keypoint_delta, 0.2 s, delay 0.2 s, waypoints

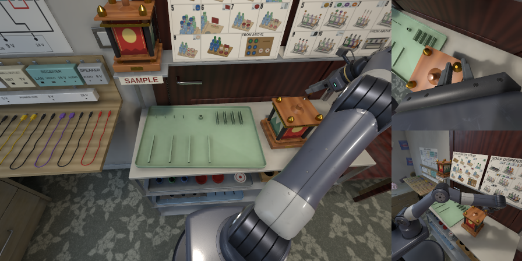R 491 455 586, -41 81 42, 71 -1 70, 24. Base. Camera 691, 0 78 62, 100 0 0

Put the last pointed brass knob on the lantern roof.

R500510500517500517483500483 B500499500
